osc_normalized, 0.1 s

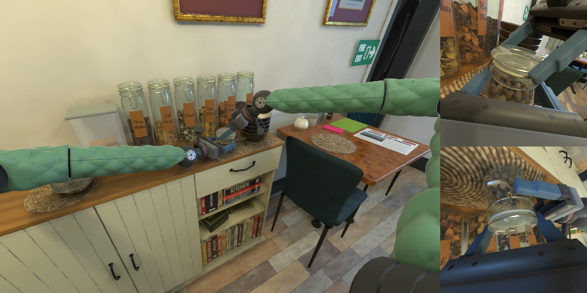R 764 -408 102, 50 50 -71, -71 71 0, 86. L 762 -405 58, 26 -96 -8, -96 -26 0, 88. Camera 142 -49 464, 75 -40 -52, -47 -88 0

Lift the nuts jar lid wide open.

[0.008, 0.008, 0.026, -0.010, 0.007, 0.003, -0.45, 0.000, 0.000, 0.000, 0.000, 0.000, 0.000, -0.42]
